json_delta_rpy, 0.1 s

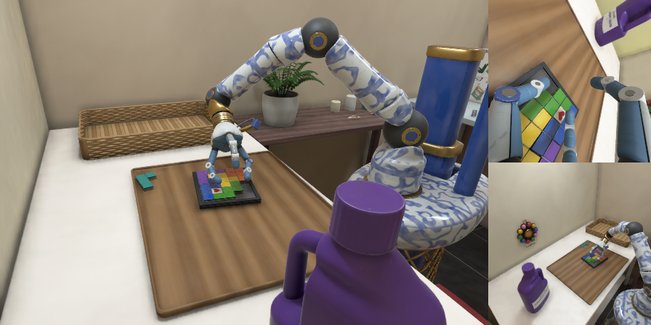R 463 -237 81, 38 74 -55, 90 -17 40, 71, tips 0 -43 147, 39 22 146, -37 22 147. Camera 962 347 471, -61 -67 -42, -75 67 2

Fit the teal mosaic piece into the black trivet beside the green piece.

{}
